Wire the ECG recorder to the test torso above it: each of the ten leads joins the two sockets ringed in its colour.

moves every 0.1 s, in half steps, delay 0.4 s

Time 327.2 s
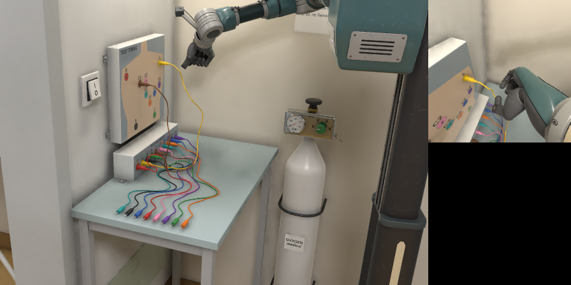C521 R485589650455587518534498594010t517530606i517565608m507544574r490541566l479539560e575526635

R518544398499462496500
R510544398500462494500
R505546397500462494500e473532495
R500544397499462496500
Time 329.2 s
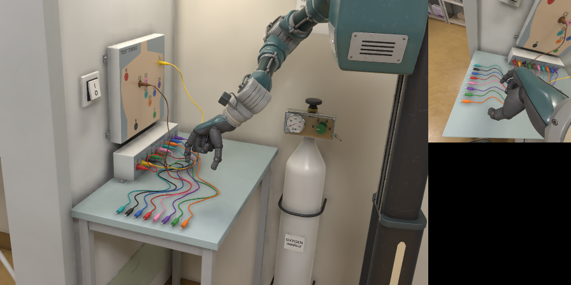C521 R496631550484594470418504557047t515504623i515590624m507544574r490541566l479539560e554556621

R495542463500478497500
R496542476501486499500
R500532486
R501520493500498500500
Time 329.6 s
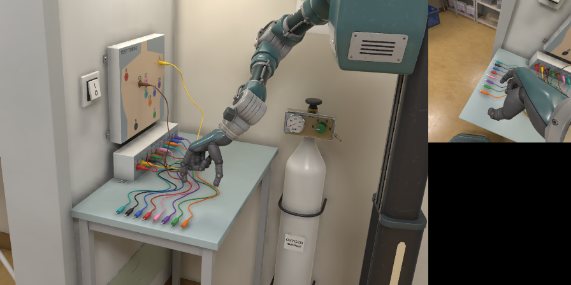C521 R496638536496594467406507533047t515504623i515590624m507544574r490541566l479539560e547559615

R500510497
R501506499
hold
hold
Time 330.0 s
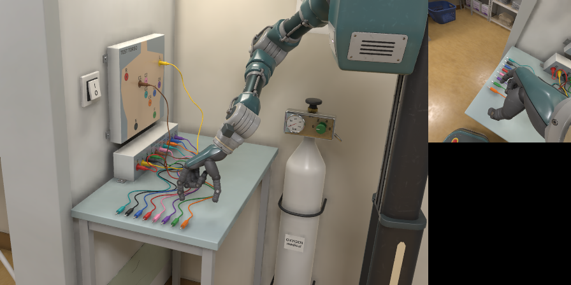C521 R495647531501594467403509522047t515504623i515590624m507544574r490541566l479539560e544563611

hold
hold
hold
R500500500
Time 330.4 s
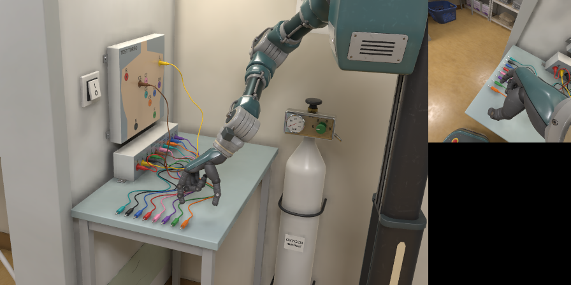C521 R495648531501594467403509522047t515504623i515590624m507544574r490541566l479539560e544564610

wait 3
R501506499
R501514499500502500500
R503526497
R503532497499504501500e502512490
R503538500
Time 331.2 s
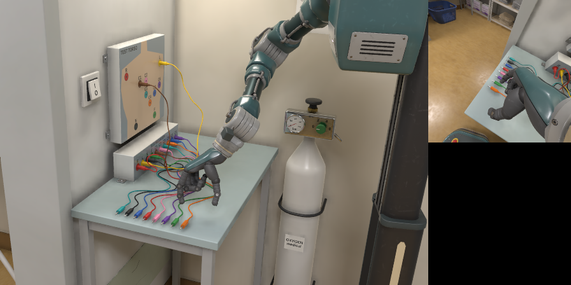C521 R495648531501594467403509522047t515504623i515590624m507544574r490541566l479539560e544564610

R501538499
R501532499501502501500
R503524497
R503514497
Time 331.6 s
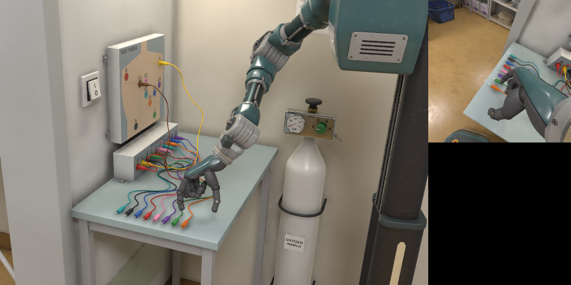C521 R495654531500594466403509524047t515504623i515590624m507544574r490541566l479539560e545566609

R501508499
hold
hold
Rt500501499i501497496
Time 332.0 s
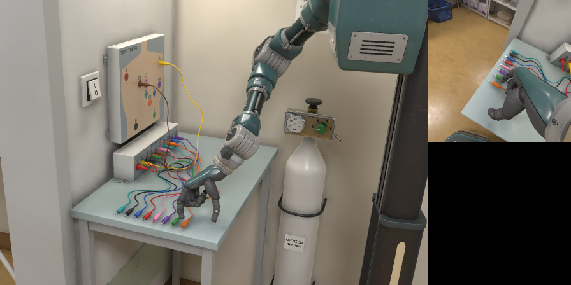C521 R495660531499594466403508525047t515504623i515590624m507544574r490541566l479539560e546570606

R501500499t500504499i501497500
Rt500513499i501489500m500500498r500500498l500500498
Rt500502497i500500499m499500500r500499500l500499500
R503500497t500506501i500493498m500500499r500500499l500500499
Rt501513500i501486497m500500497r500500497l500501498
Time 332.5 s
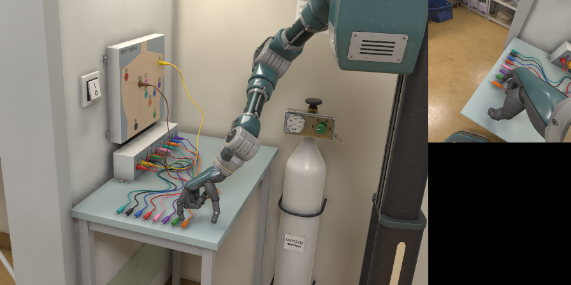C521 R495661531499594466403508525046t515504623i515588623m507544574r490541566l479539560e546570606

Rt501518498i501481495l501501497
R500504497t499493494i499507494m500500502r500500502l501500502
R500508494t499486494i499513493
R501512493501500501500i499511494
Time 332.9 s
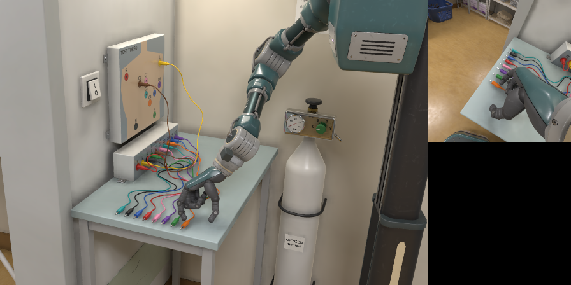C521 R495661531499594466403508525037t515511621i516583622m506544574r490540566l478539559e546570605

R501514493501500504500t500499491i500500492
R501514493501500507500t501504491
R500512494501500507500t500505497i501496498m500500499r500500499
R500510494501500507500t500514497i502487496m500500497r500500497l500500498
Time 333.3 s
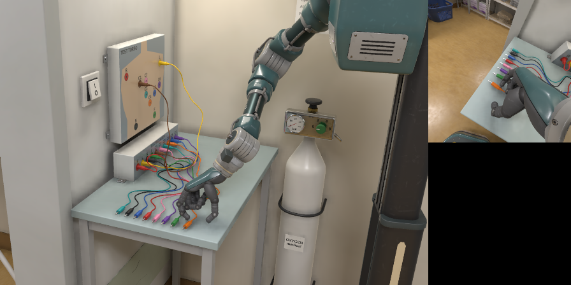C521 R495662531499594467403508525032t515514618i515579615m506544574r490540566l479539559e546571605

R499508496t500504498i500496500m500499500r499500500l500499500
R501506496501500504500t501500497i500499500m500500501r500500501
R501504499503500506500t501497498l500500501
R503502497t500501499i500497500e500502497
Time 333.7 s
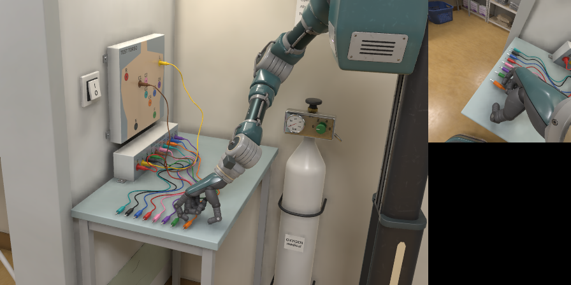C521 R495665530496594467403504524031t516515609i516578608m506544574r490540566l479539560e548573603

Rt500506498i501494498m500500497r500500497l500500498e497498500
Rt500501500i500501500m500500501r499500500l501500500
Rt500503500i500497500m500500501l501500500
Rt501511497i502489496m500500499r500500499l500501499
